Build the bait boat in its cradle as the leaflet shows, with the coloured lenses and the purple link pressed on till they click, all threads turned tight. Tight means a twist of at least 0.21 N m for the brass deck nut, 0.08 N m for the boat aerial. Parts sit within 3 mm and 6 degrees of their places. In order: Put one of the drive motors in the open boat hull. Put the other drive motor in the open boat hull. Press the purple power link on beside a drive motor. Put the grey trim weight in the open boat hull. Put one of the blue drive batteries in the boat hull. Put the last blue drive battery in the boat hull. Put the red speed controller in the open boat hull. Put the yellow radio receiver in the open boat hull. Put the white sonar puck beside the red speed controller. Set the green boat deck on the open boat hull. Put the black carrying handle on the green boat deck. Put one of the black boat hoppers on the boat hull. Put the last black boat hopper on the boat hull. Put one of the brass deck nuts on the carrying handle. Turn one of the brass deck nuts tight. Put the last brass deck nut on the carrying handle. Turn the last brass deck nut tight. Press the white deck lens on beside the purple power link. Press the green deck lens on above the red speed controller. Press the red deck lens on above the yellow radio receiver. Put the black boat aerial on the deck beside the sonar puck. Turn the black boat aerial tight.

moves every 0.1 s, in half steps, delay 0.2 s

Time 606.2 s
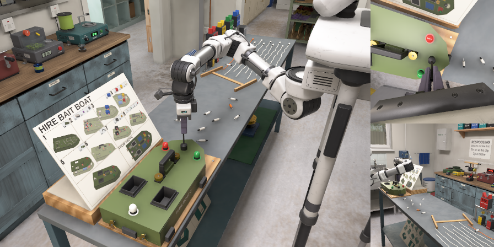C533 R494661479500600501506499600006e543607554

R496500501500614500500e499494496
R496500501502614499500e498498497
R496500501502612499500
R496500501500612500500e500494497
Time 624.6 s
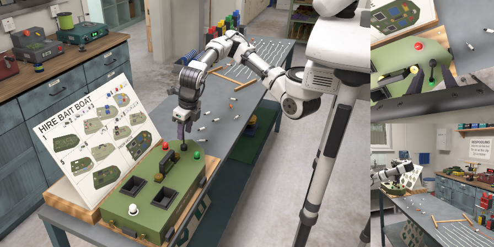C533 R494665478486599509553500585042e542608554

R494536502517492530500e482524496
R491536504515492528500e484520495
R492532503511494522500
R498526501506496515500
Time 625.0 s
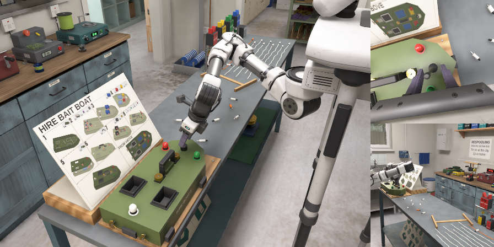C533 R494673478464591520548500588042e540610553

R500516500503498508500
hold
hold
hold
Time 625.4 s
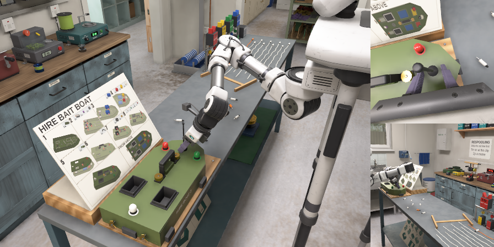C533 R493679479452585524545501589042e538611552

R500502503
R498502504500500500460
R500502503500500500460
R500500500500500500460
R500500500500500500460
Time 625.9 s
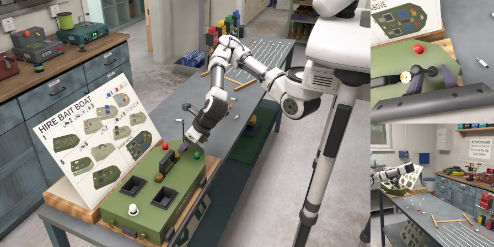C533 R493679480452585524545501589042e538612552

hold
hold
R500500500500502500500
R500500500500510500500
R500500500500522500500
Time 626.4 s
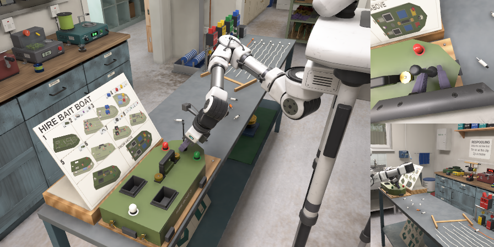C533 R493679480452585524545501589025e538612552

R500500500500528500500
R500500500500526500500
R500500500500516500500
hold
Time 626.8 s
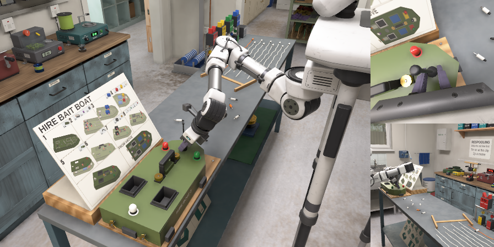C533 R493679480457585531558501581025e535611549

R500500500500502500500
hold
R500500500500502500517
hold
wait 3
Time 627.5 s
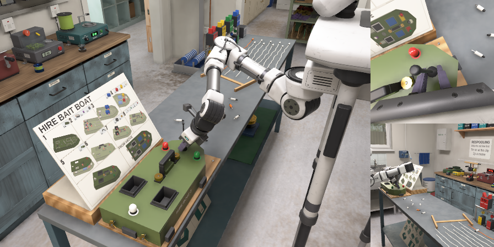C533 R493679480458585533562501578025e533611547

hold
R502496499
R511480492
R523460481
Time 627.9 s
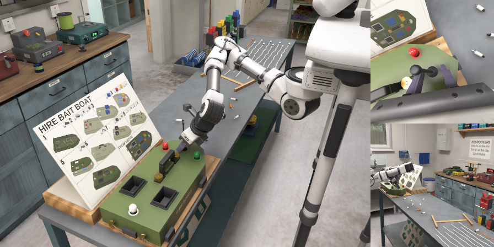C533 R493679480458585533563501578042e533611547

R533438474
R538422470500500500540
R536412471500500500540
R532410477502500499540
